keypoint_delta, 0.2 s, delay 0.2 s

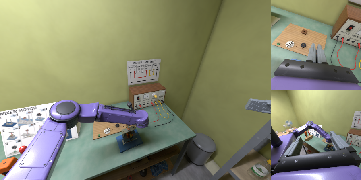R 265 144 129, -91 7 41, 41 -1 91, 94. L -51 505 508, -40 57 72, 87 -1 49, 8. Base. Camera 1509, 0 50 87, 100 0 0

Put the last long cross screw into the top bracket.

R500500500500500500500500500 L445499395555501512564500532 B500500500
